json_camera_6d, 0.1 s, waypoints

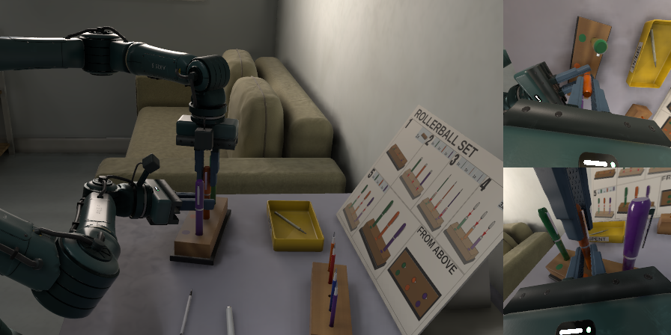R -91 69 1027, 87 5 49, 44 35 -83, 14. L -87 22 1008, -5 92 39, 99 9 -8, 15. Base. Camera 548, 5 -92 -39
{"right": {"position": [-0.091, 0.069, 1.027], "rotation": [0.213, -0.935, -0.283, 0.439, 0.350, -0.827], "gripper": 0.014}, "left": {"position": [-0.087, 0.022, 1.008], "rotation": [0.111, -0.384, 0.916, 0.993, 0.087, -0.084], "gripper": 0.015}, "base": [0.000, 0.000, 0.000]}

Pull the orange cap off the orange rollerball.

{"right": {"position": [-0.092, 0.069, 1.027], "rotation": [0.211, -0.936, -0.280, 0.439, 0.347, -0.829], "gripper": 0.000}, "left": {"position": [-0.087, 0.021, 1.008], "rotation": [0.103, -0.387, 0.916, 0.993, 0.086, -0.075], "gripper": 0.000}, "base": [0.000, 0.000, 0.000]}
